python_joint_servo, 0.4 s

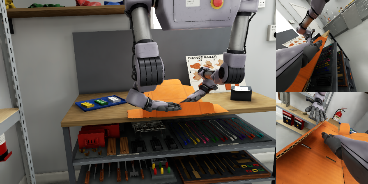R joints -2 -5 90 39 -97 -84, 307 -115 780, -21 10 -97, 2 99 10, 28, tips 55 104 74, 30 138 102, 5 155 99, -20 148 94, -44 123 85. L joints -40 -3 115 60 -63 -92, 172 79 800, 15 -34 -93, -37 85 -37, 27, tips 55 -104 74, 30 -139 102, 5 -153 101, -20 -145 97, -45 -125 81. Torso joints 566. Base. Camera -894 311 1214, 97 -8 -23, -10 -99 -4
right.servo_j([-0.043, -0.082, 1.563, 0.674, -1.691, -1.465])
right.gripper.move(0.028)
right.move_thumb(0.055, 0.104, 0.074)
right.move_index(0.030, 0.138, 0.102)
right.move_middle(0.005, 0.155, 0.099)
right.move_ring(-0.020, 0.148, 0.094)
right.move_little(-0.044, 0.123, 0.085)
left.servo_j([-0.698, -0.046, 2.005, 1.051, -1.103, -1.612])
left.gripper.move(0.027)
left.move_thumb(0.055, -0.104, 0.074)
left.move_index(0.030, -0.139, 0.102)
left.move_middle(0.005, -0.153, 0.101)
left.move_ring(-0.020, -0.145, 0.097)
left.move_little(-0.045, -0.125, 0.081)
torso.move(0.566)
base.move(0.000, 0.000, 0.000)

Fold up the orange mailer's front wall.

right.servo_j([-0.033, -0.116, 1.530, 0.575, -1.704, -1.456])
right.gripper.move(0.013)
right.move_thumb(0.054, 0.105, 0.074)
right.move_index(0.030, 0.140, 0.101)
right.move_middle(0.005, 0.146, 0.108)
right.move_ring(-0.020, 0.141, 0.101)
right.move_little(-0.044, 0.124, 0.081)
left.servo_j([-0.648, -0.058, 1.976, 0.999, -1.116, -1.573])
left.move_index(0.030, -0.141, 0.101)
left.move_little(-0.045, -0.125, 0.082)
